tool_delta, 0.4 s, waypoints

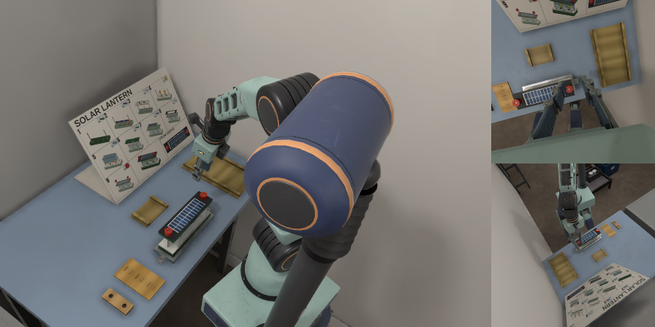R -9 826 788, -12 97 20, 50 -12 86, 38. Base. Camera 1025, 11 70 71, 99 -15 0

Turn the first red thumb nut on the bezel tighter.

done
